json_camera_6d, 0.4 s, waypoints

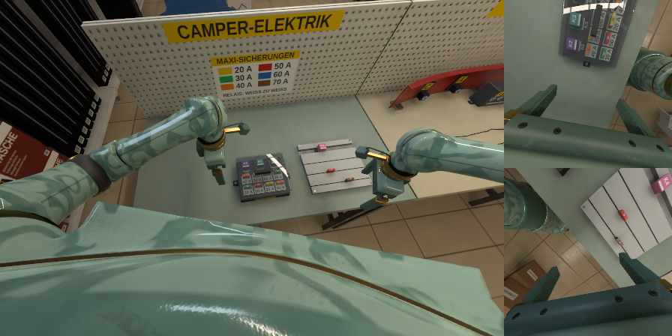R 346 61 551, -1 47 88, 30 -84 45, 110. L -99 -11 569, 0 47 88, 14 87 -47, 110. Base. Camera 685, 0 -47 -88
{"right": {"position": [0.346, 0.061, 0.551], "rotation": [-0.953, -0.272, 0.135, 0.303, -0.841, 0.449], "gripper": 0.110}, "left": {"position": [-0.099, -0.011, 0.569], "rotation": [0.990, -0.123, 0.062, 0.138, 0.872, -0.469], "gripper": 0.110}, "base": [0.000, 0.000, 0.000]}

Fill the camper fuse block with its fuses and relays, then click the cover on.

{"done": true}
